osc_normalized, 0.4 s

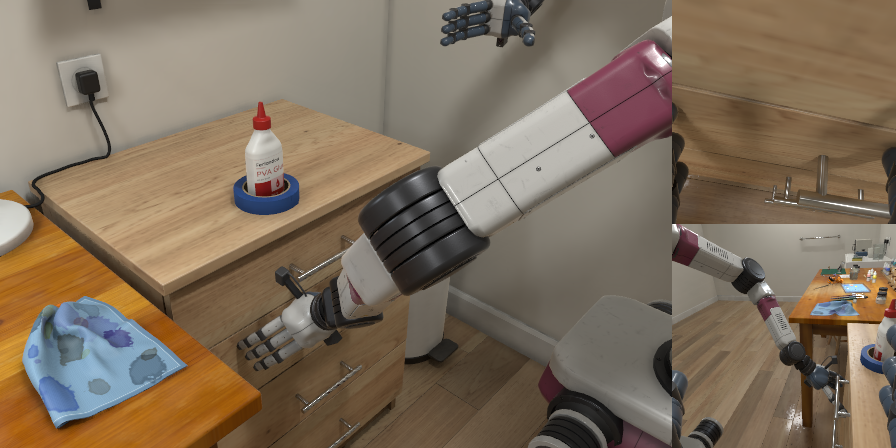R 562 -73 532, -26 96 -9, 96 27 1, 126, tips 0 -75 145, 23 74 147, 0 74 147, -23 74 147. L 621 387 97, 74 -1 -68, 9 -99 11, 126, tips 0 76 145, 23 -75 146, 0 -74 147, -23 -74 147. Camera -9 906 800, 59 -62 -52, -72 -70 0

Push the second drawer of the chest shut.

[0.000, 0.000, 0.000, 0.000, 0.000, 0.000, -1.00, 0.000, 0.000, 0.000, 0.000, 0.000, 0.000, 0.000, 0.000, 0.000, 0.000, 0.000, 0.000, -0.343, 0.001, 0.093, 0.000, 0.000, 0.000, -1.00, 0.000, 0.016, -0.004, 0.000, -0.001, -0.001, 0.000, 0.000, 0.000, 0.000, 0.000, 0.000]
